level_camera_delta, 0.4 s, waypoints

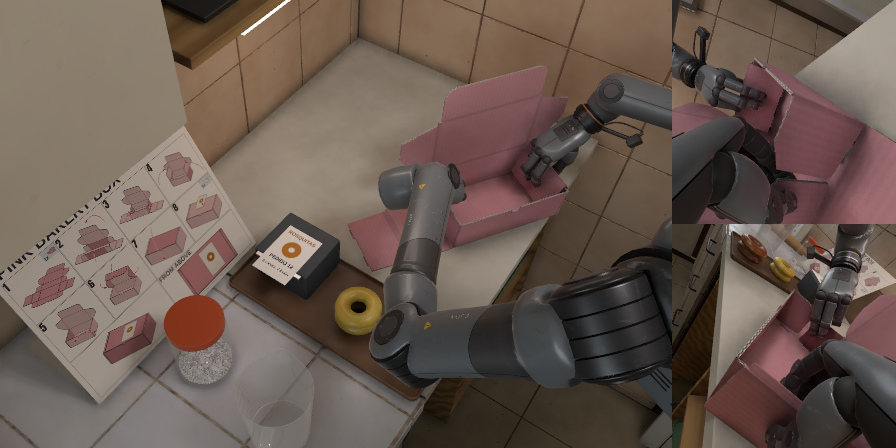R 435 1049 975, -10 99 4, -93 -8 -37, 17, tips 17 30 122, 25 64 124, 6 64 123, -14 43 56. L 209 1050 911, -8 84 53, -96 7 -25, 0, tips 16 -41 122, 24 -55 124, 6 -53 124, -14 -43 57. Base. Camera 1995, 0 78 63, 100 -1 0

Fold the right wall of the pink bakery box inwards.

R497517504499501501486t501510498i500496499m500496499r500500500 L500513500497500499500t506473487i499516493m500513493r500500500 B500500500
